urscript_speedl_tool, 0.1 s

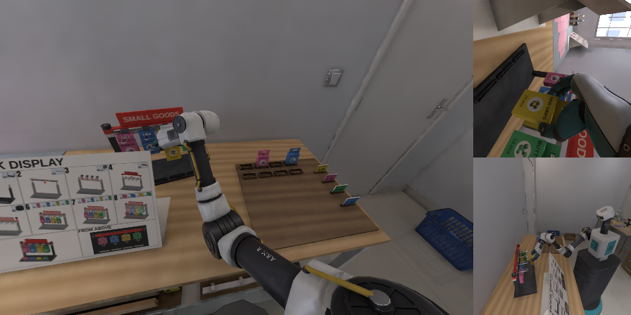R -234 360 512, -31 66 68, -91 0 -42, 51, tips 15 14 124, 24 80 125, 6 80 125, -10 43 56, -22 42 51. Base. Head -31 33. Camera 539, 4 62 78, 100 -6 0

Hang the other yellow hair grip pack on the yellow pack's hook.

speedl(in_tool([-0.017, 0.008, 0.032, 0.07, -0.01, 0.03]), a=5)
rq_move(157)
set_thumb([0.000, 0.000, 0.000])
set_index([0.000, 0.000, 0.000])
set_middle([0.000, 0.000, 0.000])
set_ring([0.000, 0.000, 0.000])
set_little([0.000, 0.000, 0.000])
set_base([0.000, 0.000, 0.00])
set_head([0.00, 0.00])
